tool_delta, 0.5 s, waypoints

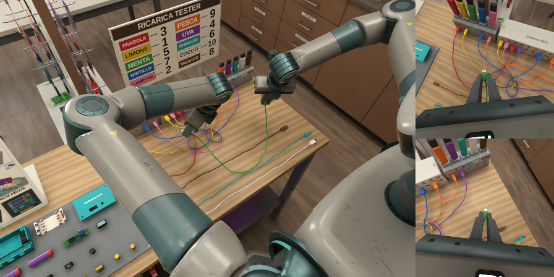R 232 756 749, 1 92 39, 100 -1 0, 11. L -61 749 592, -36 92 16, 42 1 91, 15. Base. Camera 876, 1 80 60, 100 -1 0

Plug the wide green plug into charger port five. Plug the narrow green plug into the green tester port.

R554437537518501459489 L519627546481501543485 B500500500
